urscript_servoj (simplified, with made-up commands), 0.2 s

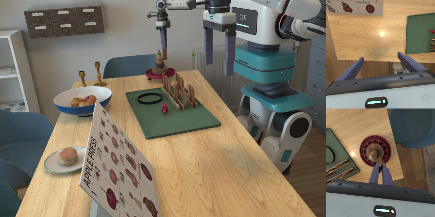R joints 58 100 -60 73 -84 91 12, 285 -695 205, 0 1 -100, -62 -78 -1, 12. L joints 117 60 -90 101 108 -110 44, 420 320 356, 0 0 -100, 0 -100 0, 128. Torso joints 376. Base. Camera 863 1198 640, -25 -88 -40, -95 30 -6
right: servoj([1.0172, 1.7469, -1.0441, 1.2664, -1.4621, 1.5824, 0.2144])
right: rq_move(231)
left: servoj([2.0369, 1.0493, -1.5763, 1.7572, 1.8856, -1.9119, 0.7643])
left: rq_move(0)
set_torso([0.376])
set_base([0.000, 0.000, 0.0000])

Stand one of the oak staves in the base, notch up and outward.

right: servoj([0.9812, 1.6546, -1.0624, 1.0811, -1.4825, 1.5194, 0.0371])
right: rq_move(255)
left: servoj([2.0371, 1.0504, -1.5763, 1.7580, 1.8857, -1.9127, 0.7641])
set_base([0.000, 0.000, -0.0002])
